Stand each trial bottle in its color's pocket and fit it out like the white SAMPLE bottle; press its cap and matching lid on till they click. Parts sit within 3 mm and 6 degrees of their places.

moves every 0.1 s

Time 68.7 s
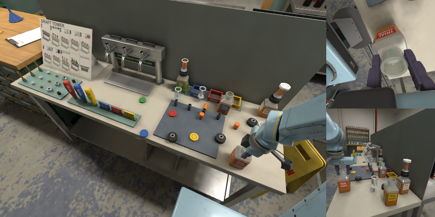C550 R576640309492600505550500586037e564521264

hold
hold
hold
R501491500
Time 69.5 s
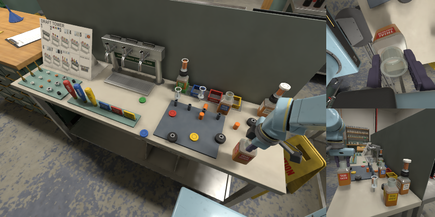C550 R576626311492600505551500586036e561519254

R499456522
R499458530
R499462536
R498467541
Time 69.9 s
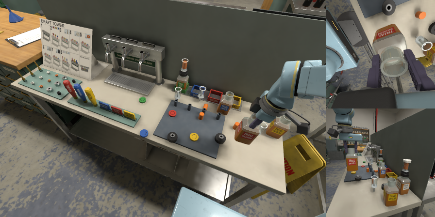C550 R575609324491600505551500586036e559518252

R497472545
R497476547
R498480548
R498485547501503500500
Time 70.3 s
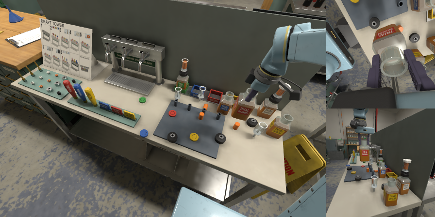C550 R574599344491600504551501586036e562521265

R497488544501506500500
R498492538500511500500
R498495532500516500500e496510526
R499497529501518500500
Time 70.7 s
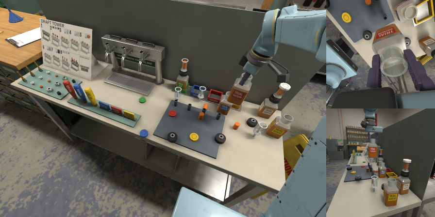C550 R574596360492600506566501575036e562525278

R498498529501518500500
R500499529500518500500
R499500529500518500500
R498502529500518499500
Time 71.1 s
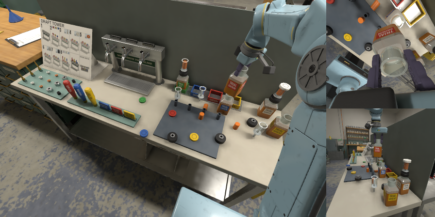C550 R573596373494600508584501554036e561530288

R499503529500518499500
R499505529500518500500
R499507528501517500500
R499508528501517500500
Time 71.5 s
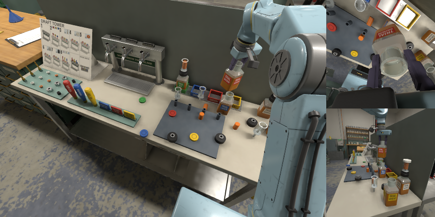C550 R573599386497600509595500530036e559538300

R499510527500518500500
R500512525500518500500
R499514525500518500500
R499517523500518500500
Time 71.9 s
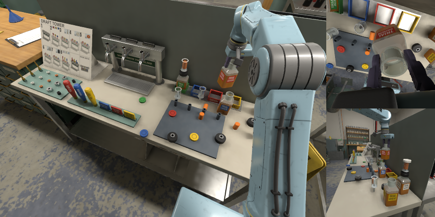C550 R572605397499600509600501503036e558547311

R499519522500518500500
R499520519501518500500
R499523517500518500500
R500525514500518500500
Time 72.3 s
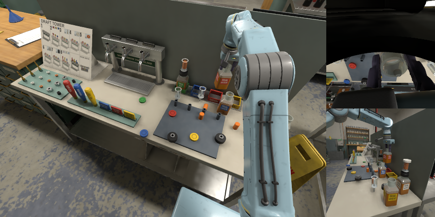C550 R572615405501600509597501476036e556556319

R500526511500518499500
R501526507500517499500
R500525505500516500500
R501521503500514500500
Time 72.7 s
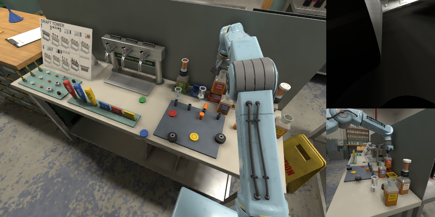C550 R572626408504600509588501452036e554563324

R500515501500510500500
R500508500500505500500
hold
hold
hold
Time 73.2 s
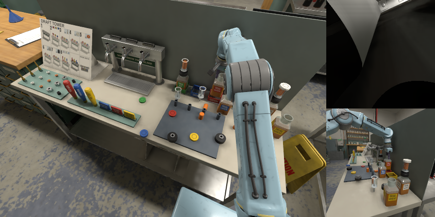C550 R572630408505600508584501446036e553565325

R501502499
R501505499
R501508499
R500509499
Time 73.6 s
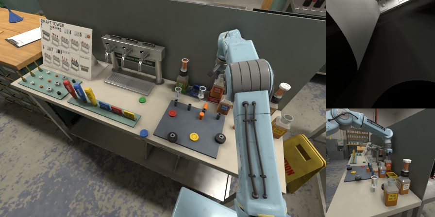C550 R573632408505600509584501446036e553565325

R500511499
R500513500
R500513500
R500510500
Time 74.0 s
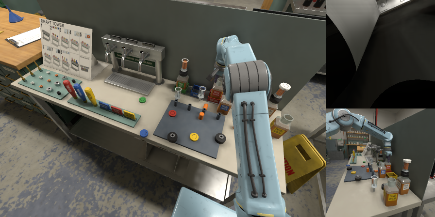C550 R573637408505600508584501446036e553567326

R500505500
hold
hold
R500501500500500500510
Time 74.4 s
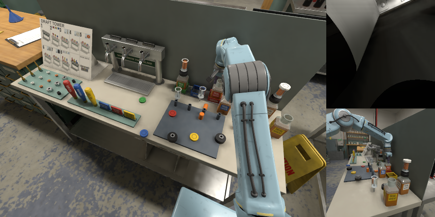C550 R573639408505600508584500446036e553567326

R500501500500500500508
hold
hold
R499497499
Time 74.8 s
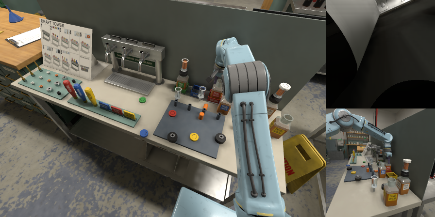C550 R573639408505600508584500446045e553567326

R498492500
R498486500
R498481499
R497478492500500500506
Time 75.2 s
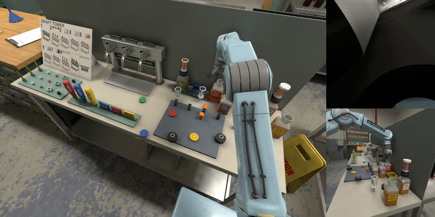C550 R572632408505600509584501446045e553565325

R496477481
R495481469500500500510
R494491458e487462468
R493501452500500500505
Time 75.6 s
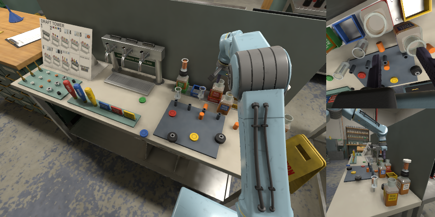C550 R569626393505599509584501446058e549551315

R492506451
R493510450
R493513451
R493516453
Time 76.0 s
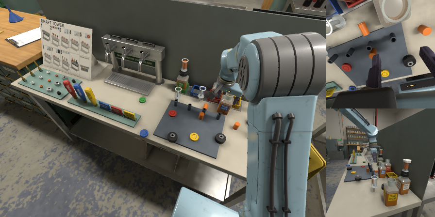C550 R566631371505599509584501446061e546539300

R493518454
R493521454
R494522456
R495526458
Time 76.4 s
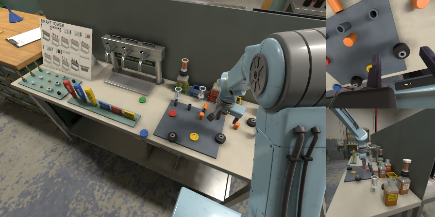C550 R563640352505599509584501446061e545533291

R495529463499500499500
R495529472
R497526483
R499519491
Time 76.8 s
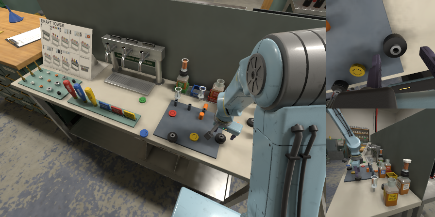C550 R562652341506599508584500446061e545533292

hold
hold
hold
R500500500
R500505500
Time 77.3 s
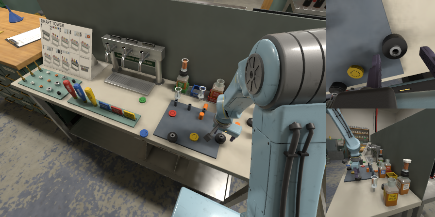C550 R561653341506599508584500446061e545534293

R501515501
R502520502
R502518502
R502512500500500500471
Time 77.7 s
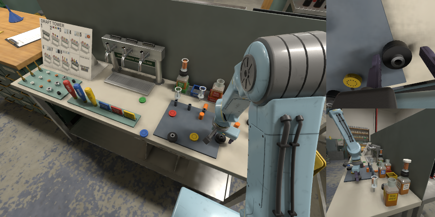C550 R562660341506600508584500446061e546538299

R502506499
hold
hold
hold
